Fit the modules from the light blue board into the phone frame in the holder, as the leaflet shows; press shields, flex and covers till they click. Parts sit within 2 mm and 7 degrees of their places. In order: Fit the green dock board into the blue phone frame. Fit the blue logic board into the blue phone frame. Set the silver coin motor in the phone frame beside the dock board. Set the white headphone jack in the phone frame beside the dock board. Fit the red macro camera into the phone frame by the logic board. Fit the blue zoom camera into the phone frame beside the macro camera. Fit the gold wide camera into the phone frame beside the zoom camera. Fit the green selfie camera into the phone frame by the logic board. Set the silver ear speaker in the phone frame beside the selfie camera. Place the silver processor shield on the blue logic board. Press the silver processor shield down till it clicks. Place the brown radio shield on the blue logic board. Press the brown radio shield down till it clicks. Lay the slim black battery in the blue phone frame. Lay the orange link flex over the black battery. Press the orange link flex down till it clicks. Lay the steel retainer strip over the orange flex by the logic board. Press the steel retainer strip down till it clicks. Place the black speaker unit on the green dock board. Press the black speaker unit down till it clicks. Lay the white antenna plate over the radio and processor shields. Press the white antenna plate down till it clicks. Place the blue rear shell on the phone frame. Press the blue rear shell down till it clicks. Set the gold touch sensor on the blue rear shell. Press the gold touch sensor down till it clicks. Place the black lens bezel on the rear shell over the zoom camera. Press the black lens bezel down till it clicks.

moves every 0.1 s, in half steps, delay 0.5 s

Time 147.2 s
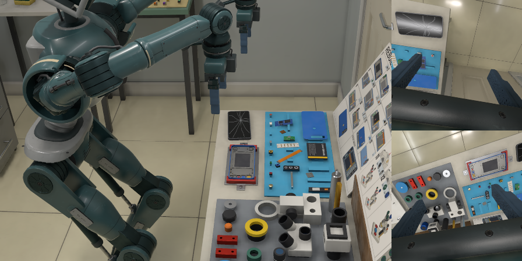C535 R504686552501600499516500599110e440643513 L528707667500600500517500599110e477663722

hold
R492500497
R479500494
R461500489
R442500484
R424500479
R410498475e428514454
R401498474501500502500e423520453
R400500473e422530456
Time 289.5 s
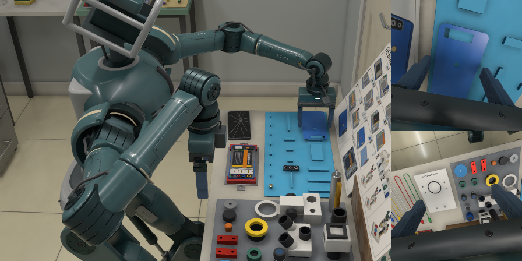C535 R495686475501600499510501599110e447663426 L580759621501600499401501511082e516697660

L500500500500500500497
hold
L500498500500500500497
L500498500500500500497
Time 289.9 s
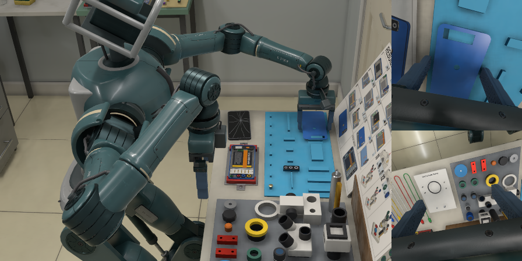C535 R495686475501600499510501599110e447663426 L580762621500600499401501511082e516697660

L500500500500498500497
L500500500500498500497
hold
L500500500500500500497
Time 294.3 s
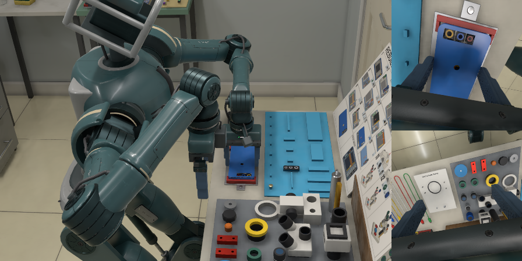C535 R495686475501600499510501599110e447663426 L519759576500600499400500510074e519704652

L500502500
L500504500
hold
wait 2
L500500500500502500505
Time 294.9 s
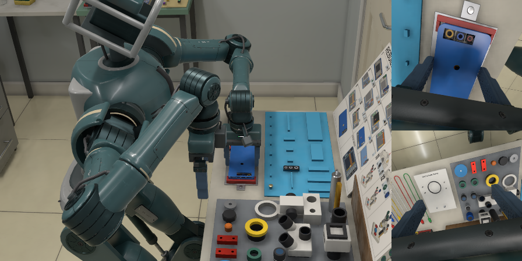C535 R495686475501600499510501599110e447663426 L519759576500600499400500510074e519704652

hold
hold
hold
L500498500
L500494500
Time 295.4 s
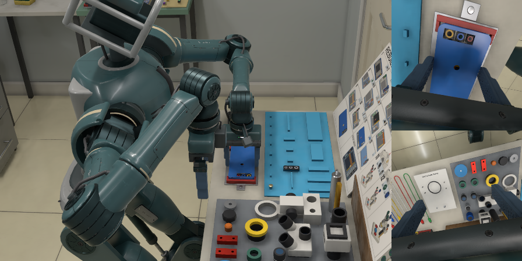C535 R495686475501600499510501599110e447663426 L519760576500600499401500510076e519704652

L500492503
L501496507
L502500514500500500481
L503502519
L501502520
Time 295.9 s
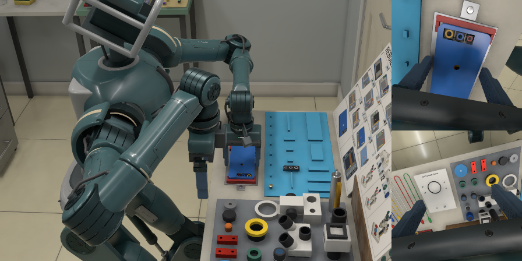C535 R495686475501600499510501599110e447663426 L519759576500600499401500511079e519704652

L500500516
L501500510
hold
hold
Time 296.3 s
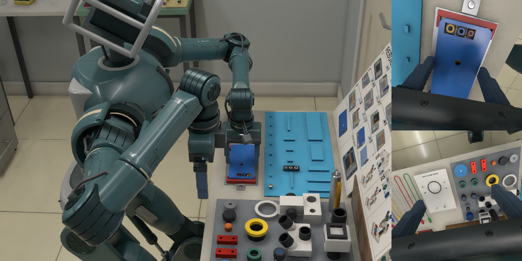C535 R495686475501600499510501599110e447663426 L519759579500600499401500511064e518703655

L499500498500500500496
hold
L500500500
hold
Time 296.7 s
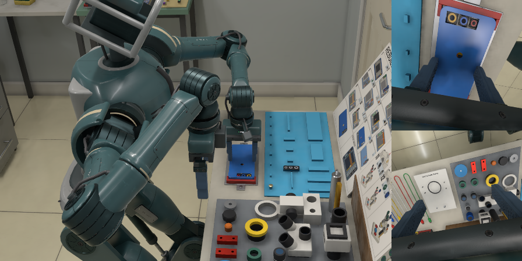C535 R495686475501600499510501599110e447663426 L519759581500600499401500511060e516702657

hold
L500508500
L500514500
L500516500
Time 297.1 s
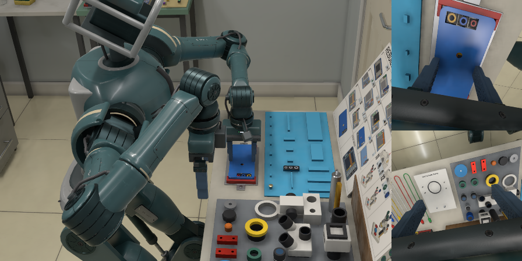C535 R495686475501600499510501599110e447663426 L519759581500600499401500511056e516702657

L500522500
L500526500
L500528500
hold
L500530500
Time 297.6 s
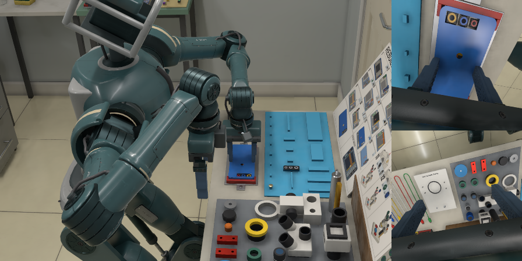C535 R495686475501600499510501599110e447663426 L519760581500600499401500511056e516703657

hold
L500528500
L500518500
L500508500
L500500500
L500494500
L500494500
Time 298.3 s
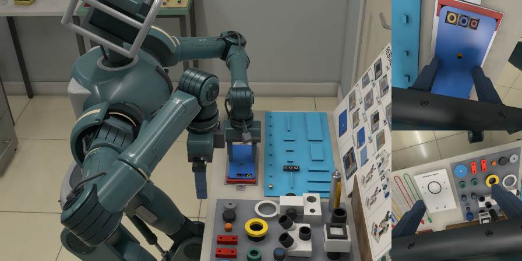C535 R494686475501600499510501599110e447663426 L519760581500600499401500511056e516703657

hold
hold
L500496500
L502492499
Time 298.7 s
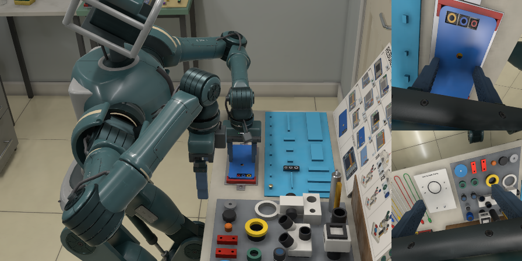C535 R495686475501600499510501599110e447663426 L519759581500600499401500511056e516703657

L506488489
L514486477500500500463
L527490461e525494462
L538494446e532494446
L546498431
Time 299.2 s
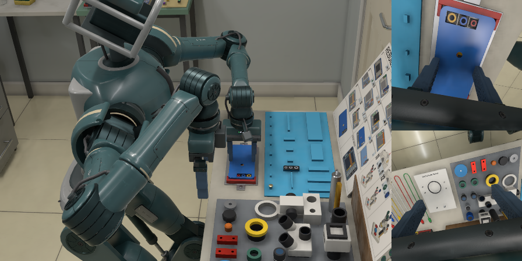C535 R495686475501600499510501599110e447663426 L519759581500600499401500511056e516703657

L553502423
L546508428
L540512439
L530514455
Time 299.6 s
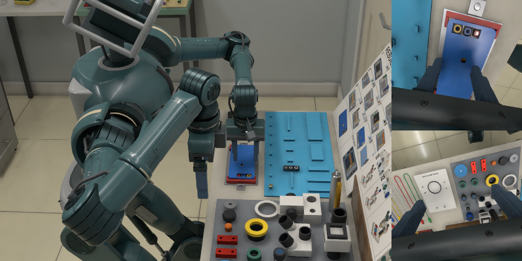C535 R495686476501600499510501599110e447663426 L522756576500600499401500511044e520701652

L521514472
L510508487
hold
hold
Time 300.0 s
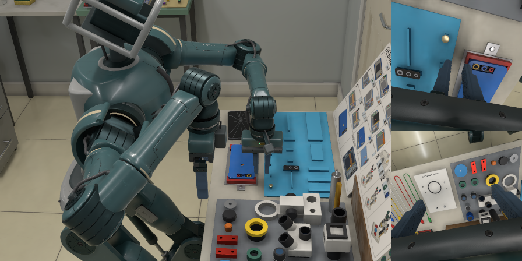C535 R495686475501600499510501599110e448663426 L533756561499600499401499511019e527702637

hold
hold
L500508500
L500516500
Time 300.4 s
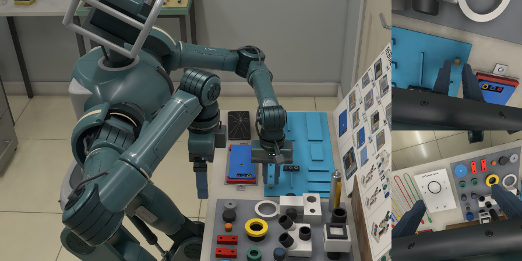C535 R495686475501600499510501599110e448663426 L538759554499600499401500511019e528703629

L500514500
L500508500
hold
hold
L500500500502500499497
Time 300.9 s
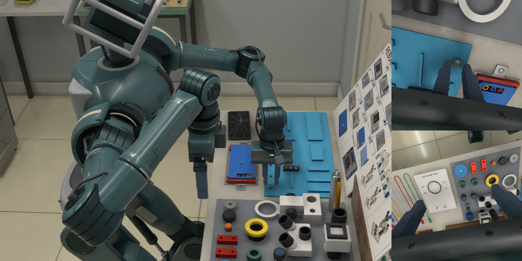C535 R495686475501600499510501599110e448663426 L538760554500600499401500511019e528703629

L500500500502500499496
L500500500500500500497
hold
L500500500500500500497
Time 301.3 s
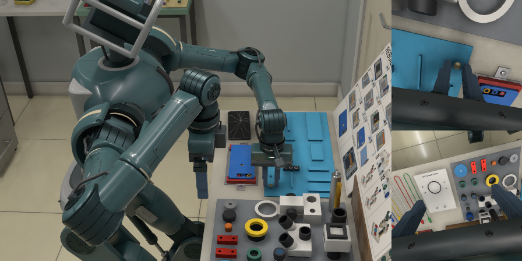C535 R495686475501600499510501599110e447663426 L538761554500600499401500511019e528704629

hold
hold
hold
L500492500
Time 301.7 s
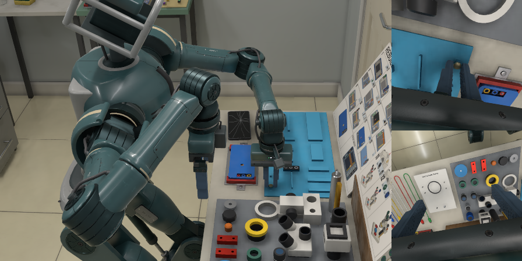C535 R495686475501600499510501599110e447663426 L538761554500600499401500511013e528704629

L498482501
L492478509
L484480519
L475486532
L464490547
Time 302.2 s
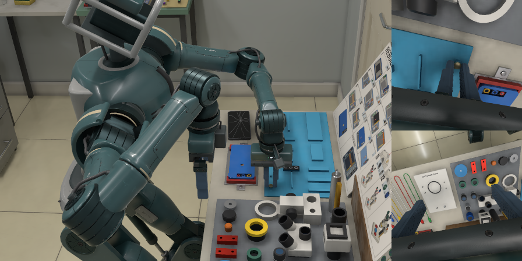C535 R495686475501600499510501599110e447663426 L538761554500600499401500511012e528704629

L453496559
L447500564
L452504560
L459508551
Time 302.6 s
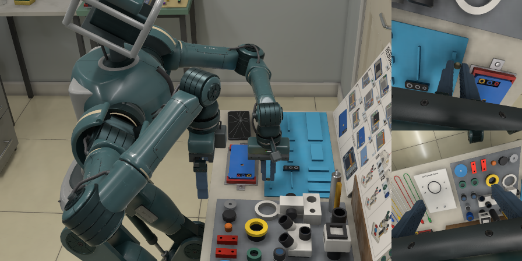C535 R495686475501600499510501599110e447663426 L534757558500600499401500511012e527702634

L469510537
L480510525
L489506512
L497502503
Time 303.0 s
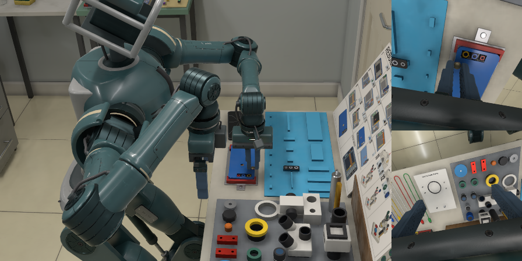C535 R495686476501600499510501599110e447663426 L525756570501600499401501511012e524702644

hold
hold
hold
L502502499498500501500
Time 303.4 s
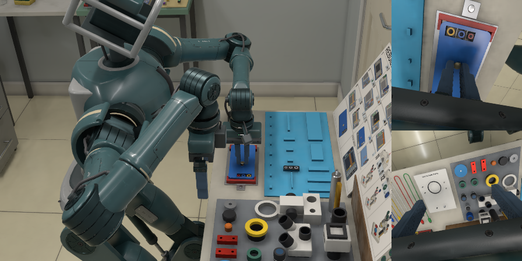C535 R495686475501600499510501599110e447663426 L519758577500600499401500511012e519702653

L502506499
L500506500
L500504500
L500502500
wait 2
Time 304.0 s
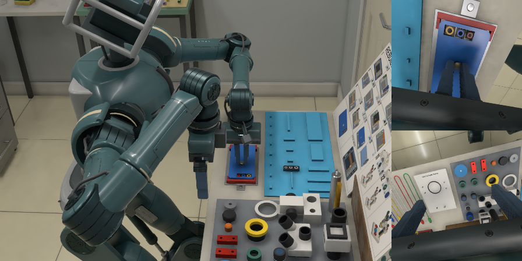C535 R495686475501600499510501599110e447663426 L519758577500600499401500511012e519703653

L500500500500500500505
hold
hold
hold
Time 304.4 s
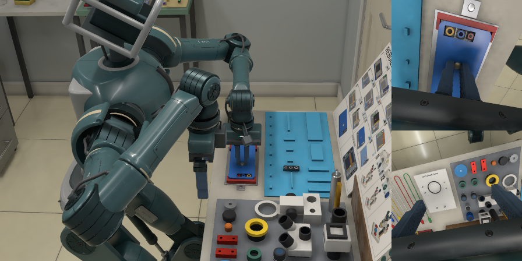C535 R495686475501600499510501599110e448663426 L519759577500600499401500511012e519703653

L500498500
L500492500
L500490500
L499496496
hold
L500502497
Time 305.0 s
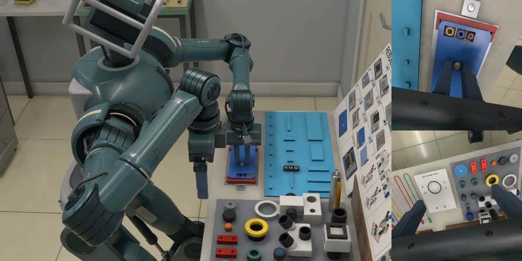C535 R495686475501600499510501599110e448663426 L519759577500600499401500511017e519703653

hold
L500500500500498500483
hold
hold
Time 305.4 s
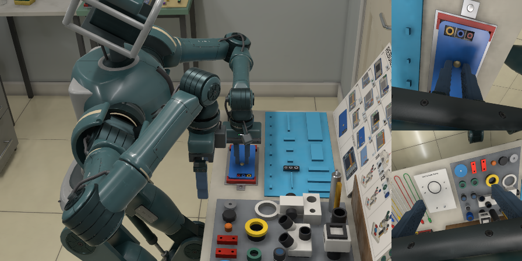C535 R495686475501600499510501599110e447663426 L519758576500600499401500511017e519703653

hold
L500504500
L500510500
L500514500
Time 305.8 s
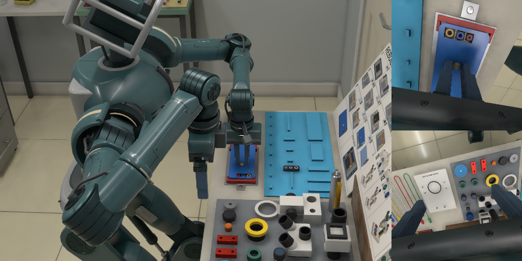C535 R495686475501600499510501599110e447663426 L519758576500600499401500510011e519703652

L500516500
L500520500
L500524500
L500526500501500502500
